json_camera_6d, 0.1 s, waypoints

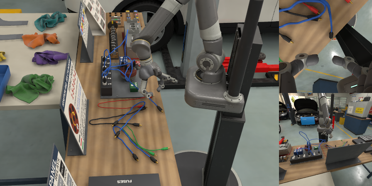R 82 1 1747, 26 85 45, 76 -47 44, 30, tips 0 -28 158, 30 122 160, 0 26 160, -30 124 157. Base. Camera 1171, 3 -80 -60
{"arm": {"position": [0.082, 0.001, 1.747], "rotation": [-0.593, -0.228, 0.772, 0.761, -0.473, 0.444], "gripper": 0.030, "thumb": [0.000, -0.028, 0.158], "index": [0.030, 0.122, 0.160], "middle": [0.000, 0.026, 0.160], "ring": [-0.030, 0.124, 0.157]}, "base": [0.000, 0.000, 0.000]}

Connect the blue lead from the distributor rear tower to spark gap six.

{"arm": {"position": [0.081, 0.001, 1.747], "rotation": [-0.602, -0.226, 0.766, 0.754, -0.478, 0.451], "gripper": 0.030, "thumb": [0.000, -0.028, 0.158], "index": [0.030, 0.125, 0.157], "middle": [0.000, 0.026, 0.160], "ring": [-0.030, 0.125, 0.157]}, "base": [0.000, 0.000, 0.000]}
